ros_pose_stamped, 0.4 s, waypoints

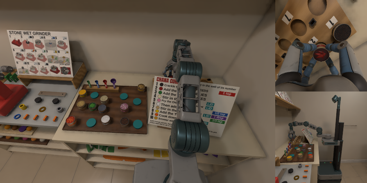R 756 -22 930, 0 1 -100, 100 9 0, 45, tips 0 -32 156, 32 0 157, 0 32 157, -32 0 157. Base. Head 5 48. Camera 18 170 1566, 67 6 -74, 9 -100 0
pose: {position: {x: 0.7558, y: -0.0224, z: 0.9303}, orientation: {x: -0.673, y: -0.740, z: -0.003, w: 0.001}}
gripper: {position: 0.0454}
thumb: {thumb_x: 0.0000, thumb_y: -0.0323, thumb_z: 0.1559}
index: {index_x: 0.0322, index_y: 0.0000, index_z: 0.1569}
middle: {middle_x: 0.0000, middle_y: 0.0321, middle_z: 0.1566}
ring: {ring_x: -0.0321, ring_y: 0.0000, ring_z: 0.1566}
base: {forward: 0.0000, left: 0.0000, turn_left: 0.000}
head: {pan: 0.089, tilt: 0.837}

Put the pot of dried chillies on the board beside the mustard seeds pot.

pose: {position: {x: 0.7551, y: -0.0229, z: 0.9086}, orientation: {x: -0.673, y: -0.740, z: -0.004, w: 0.003}}
gripper: {position: 0.0308}
thumb: {thumb_x: 0.0000, thumb_y: -0.0208, thumb_z: 0.1521}
index: {index_x: 0.0105, index_y: 0.0000, index_z: 0.1483}
middle: {middle_x: 0.0000, middle_y: 0.0115, middle_z: 0.1481}
ring: {ring_x: -0.0115, ring_y: 0.0000, ring_z: 0.1481}
head: {pan: 0.087, tilt: 0.836}
